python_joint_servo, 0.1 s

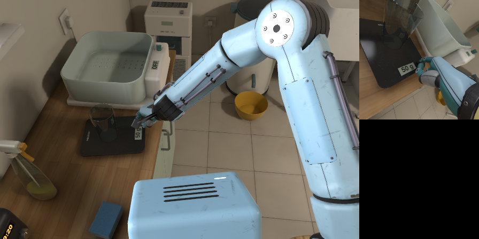R joints -20 47 33 109 -120 22 108, 681 400 828, 0 0 -100, 74 67 1, 0, tips 32 78 95, 29 110 121, 5 41 64, -10 38 59, -22 38 55. Torso joints 599. Camera 62 223 1598, 66 8 -75, 10 -99 -1
arm.servo_j([-0.347, 0.827, 0.571, 1.906, -2.100, 0.388, 1.891])
arm.gripper.move(0.000)
arm.move_thumb(0.032, 0.078, 0.095)
arm.move_index(0.029, 0.110, 0.121)
arm.move_middle(0.005, 0.041, 0.064)
arm.move_ring(-0.010, 0.038, 0.059)
arm.move_little(-0.022, 0.038, 0.055)
torso.move(0.599)

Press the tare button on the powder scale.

arm.servo_j([-0.405, 0.726, 0.492, 1.904, -1.909, 0.301, 1.765])
arm.move_index(0.028, 0.110, 0.121)
